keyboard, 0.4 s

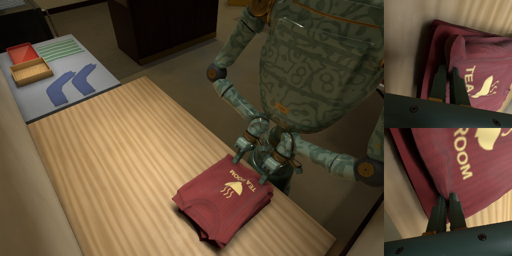R 207 864 603, -40 85 -33, -67 -52 -52, 7. L 306 861 495, -39 86 -32, -68 -51 -53, 7. Base. Camera 949, 0 73 68, 100 0 0

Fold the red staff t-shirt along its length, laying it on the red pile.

R> d5 f5 w6 k1 j1 x1 L> d7 f5 w4 j1 x1
